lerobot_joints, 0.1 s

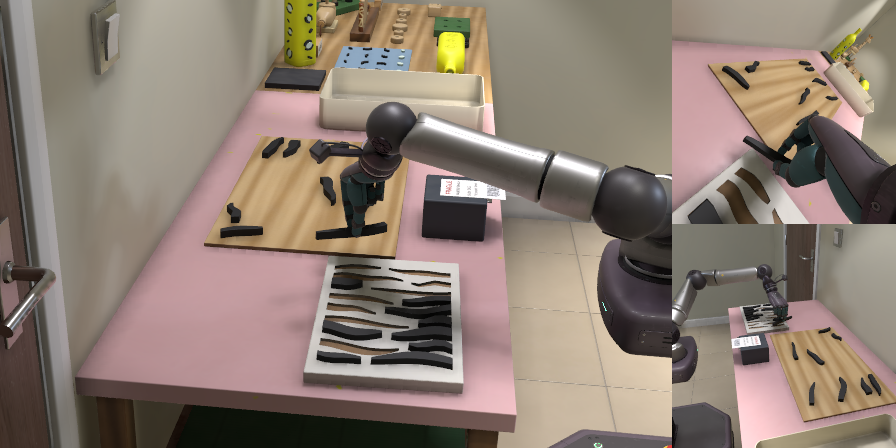R joints -67 68 -96 83 41 73 51, 575 93 73, 1 1 -100, 40 -92 0, 2, tips 15 35 124, 17 58 126, 7 45 63, -10 43 56, -22 42 51. Torso joints 468. Base. Camera 428 1575 774, 11 -90 -42, -99 -13 2
{"j1.pos": -67.4, "j2.pos": 67.8, "j3.pos": -95.5, "j4.pos": 83.5, "j5.pos": 41.0, "j6.pos": 72.7, "j7.pos": 50.6, "grip.pos": 2, "thumb_x.pos": 15.5, "thumb_y.pos": 34.7, "thumb_z.pos": 124.2, "index_x.pos": 16.6, "index_y.pos": 58.2, "index_z.pos": 125.6, "middle_x.pos": 6.8, "middle_y.pos": 44.7, "middle_z.pos": 63.0, "ring_x.pos": -10.4, "ring_y.pos": 43.2, "ring_z.pos": 55.7, "little_x.pos": -21.9, "little_y.pos": 42.0, "little_z.pos": 51.0, "t1.pos": 468.3, "forward.pos": 0.0, "left.pos": 0.0, "turn_left.pos": 0.0}

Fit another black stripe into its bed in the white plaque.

{"j1.pos": -75.1, "j2.pos": 71.9, "j3.pos": -99.2, "j4.pos": 82.7, "j5.pos": 39.0, "j6.pos": 86.5, "j7.pos": 66.9, "grip.pos": 0, "thumb_x.pos": 16.9, "thumb_y.pos": 43.6, "thumb_z.pos": 121.4, "index_x.pos": 17.7, "index_y.pos": 49.2, "index_z.pos": 122.6, "middle_x.pos": 6.8, "middle_y.pos": 44.7, "middle_z.pos": 62.9, "ring_x.pos": -10.1, "ring_y.pos": 42.7, "ring_z.pos": 55.9, "little_x.pos": -21.4, "little_y.pos": 41.3, "little_z.pos": 51.1, "t1.pos": 467.8, "forward.pos": -0.1, "left.pos": 0.0, "turn_left.pos": 0.0}
